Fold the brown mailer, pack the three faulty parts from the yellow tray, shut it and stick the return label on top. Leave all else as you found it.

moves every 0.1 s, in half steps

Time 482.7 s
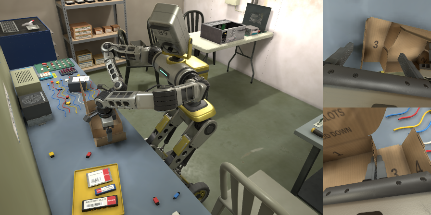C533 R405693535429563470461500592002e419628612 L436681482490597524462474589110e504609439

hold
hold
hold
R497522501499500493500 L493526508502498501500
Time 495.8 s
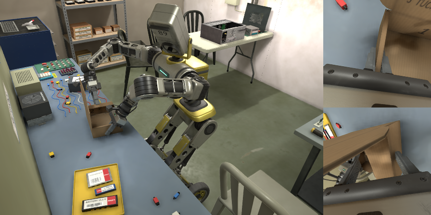C533 R413678532526578442469563571071e426627630 L431695493441576474459500591009e486607457

R496520511489500496487
R498516508
R500508500503500502493
R501510498520500509500
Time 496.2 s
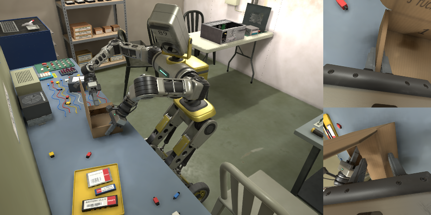C533 R412681534526576440470566569052e427629632 L431695493441577474459500591009e486607457

R502512497530502517494
R501514498531508527500e489458471
R501518498528512536494
R500522500524514543500
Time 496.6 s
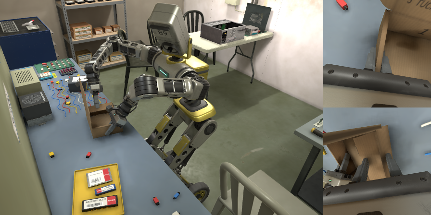C533 R412684534508590457463542583041e425622627 L431696493442577474459500591009e486607457

R502524501519514547495
R501524503517512551500
R501524503516510553494
R498522503514508553495
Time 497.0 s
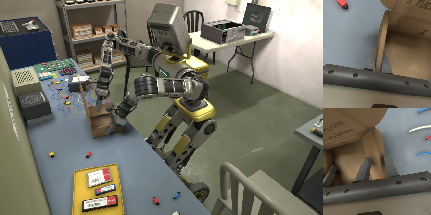C533 R411687535470591471460516590032e423616620 L431696493442577474459500591009e486607457

R498520503508504551494
R496516507500502546500
R495512509497502535485
R495512509496502519500
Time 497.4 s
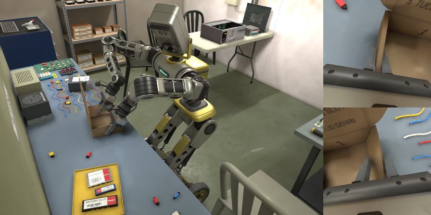C533 R411690536442577474460501591032e420619613 L431696493441577475460500592009e486607457

R495512509499500506476
R495514509
R497516505 L497502496497500505500
R497518505503502499500
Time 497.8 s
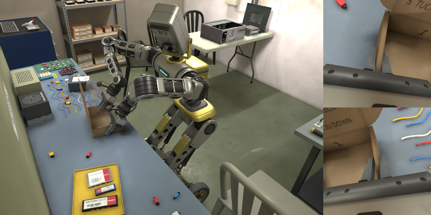C533 R410691538439575473459500591013e420620614 L431696493442577475460500591009e486607457

R497520505504502500500
R498526508508502502496
R498534508509502500500
R498542508509502500500
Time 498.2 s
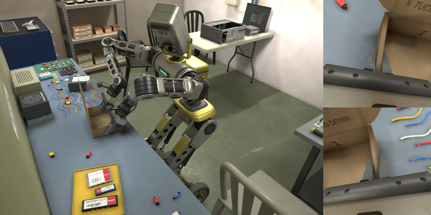C533 R410693538438574474459498591009e420621613 L431696493441577474459500591009e486607457

R497544510
R497548510508502498500
R497550510
hold
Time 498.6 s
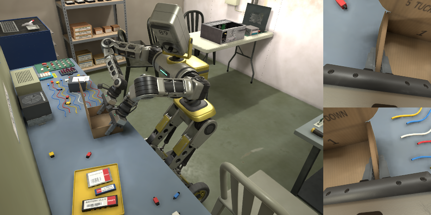C533 R410695538438574475459497591010e420622612 L431696493441577474459500591009e486607458

hold
hold
R496518503500502500500 L495498497
R496500495494502499500 L492494493
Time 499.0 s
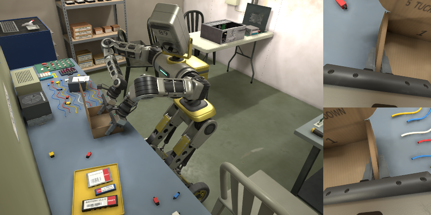C533 R410695538440576475459498591009e420622613 L431696493441577474459500591009e486607458

R482496474 L481494473497500505500
R468496450498500503500 L468494450498498503500e517508473
R464498441499498502500e492492449 L466498442e521520462
R463500443 L466500442499496502500e523528458
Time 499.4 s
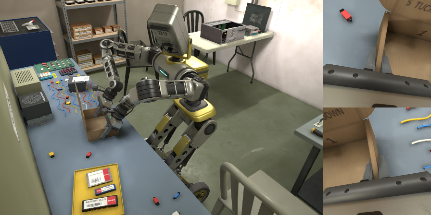C533 R405695530440575473459500591009e419622607 L425695485440576473459500591009e490609452

R463500443 L466500442e524528461
R467500445 L469500444e520518472
R478500465 L481500464e509508489
R492500489500500500500 Le501502498
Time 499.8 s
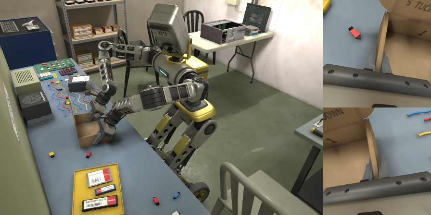C533 R399695519440575472459500591009e418622598 L419695474440575473459500591009e494613446

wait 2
L500500500
hold
R501500503
L502498501
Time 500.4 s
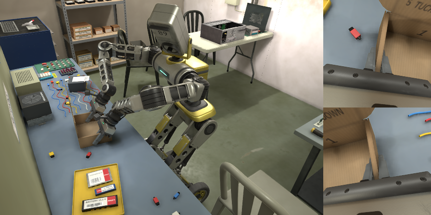C533 R399695519440575472458501591009e418622598 L419695475440575473458500591009e493613446

hold
L501500498500498500500
R499500502
hold
R499498502502500501522 L501498498500500500521
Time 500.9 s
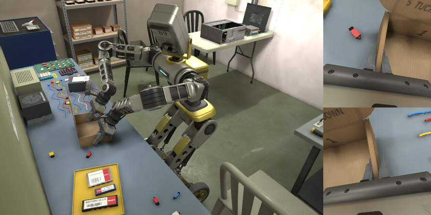C533 R399695520440575472458501591009e418622598 L420695475440575473458500591009e493613446

R499496502 L501496498
R501488498500500500519 L500490500500500500506
R501480498 L499482502
R503454502499502497500 L509456505
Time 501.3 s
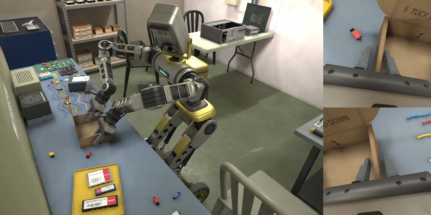C533 R399692520440575472458500591032e418620599 L420692474440575472458500591032e494611446

R509412509497506494500 L527422513
R508398518491518483504 L537412503505486498511
R503420527480534466500 L536434477516464493500
R495444529474544453504 L529466452525450489512
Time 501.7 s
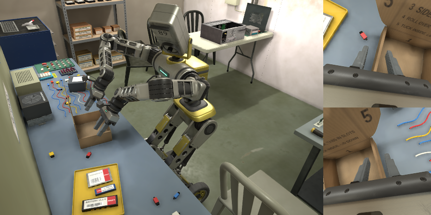C533 R400674523447581474472512595036e421612607 L426677474445578470448496585043e501601445

R492450530474548449500 L524482440530442487500
R493450528474548449503 L521494434532440488512
R493452528472550448500e512496544 L518504427532438488500
R493450528474550449504 L519512421530438487512
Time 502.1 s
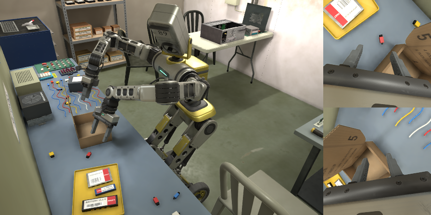C533 R398664530471591471516534593043e423611617 L431675460466589470416486552067e507603440

R494448527473548450500 L517518416530440487500
R495448525473548450503 L517522413530440487512e514524483
R494448527474548449500 L517522413530440487500
R493446526474548449503 L516520415530440487512
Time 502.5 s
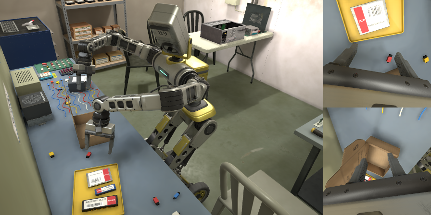C533 R397652535493591460560536571050e425613625 L435679442487597481401488507091e510608436

R489446524471550449500 L516522415530440487500
R469452503476542457500 L512518424526446490506
R435466473483530470500 L507514442520458493500
R434482458491516483500 L504510463512474495500
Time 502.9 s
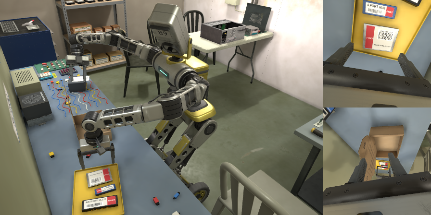C533 R390642536506583444587523543053e425614625 L438683426499600498406499467109e509615434

R464496475497506494500 L503504483
R491498495
hold
hold
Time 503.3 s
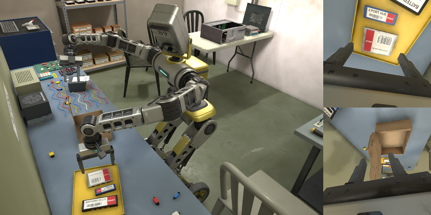C533 R385641533507582443589521541053e423614620 L438683424500600500407500463109e508616435

L499542497
R500500500500500500500 L497576496500502500500
L499574497
L498542499
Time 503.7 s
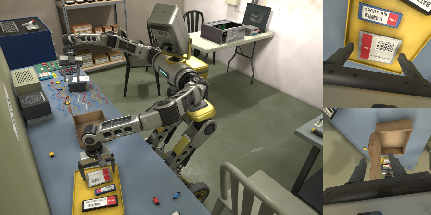C533 R385641533507582443589521541053e423614620 L438695423501600500407501464109e507622434

L500518500
hold
hold
L500500500500500500484
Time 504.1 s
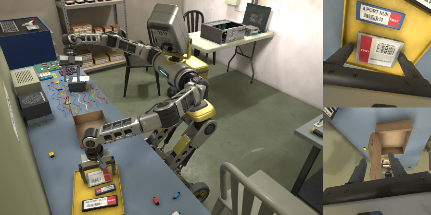C533 R385641533507582443589521541053e423614620 L438697423500600500407500464109e506623434

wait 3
L500500500500500500492
hold
hold
L500482500
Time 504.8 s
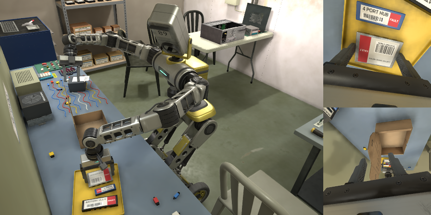C533 R385641533507582443589521541053e423614620 L438697423500600500407500464099e506623434

L501460503500502500500
L500426516500510500500e511458501
L501406535500522500500e512448502
L503422568500544500500e512454502
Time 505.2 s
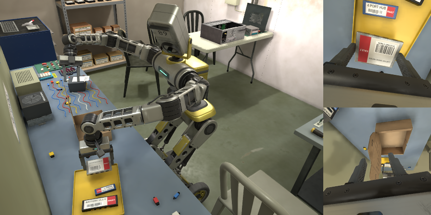C533 R385641533507582443589521541053e423614620 L438681429500600500403500475099e508615435

L505454597500564500500e507468504
L506474609500572500500e501476507
L502478611501574498500
L491482614501572498500
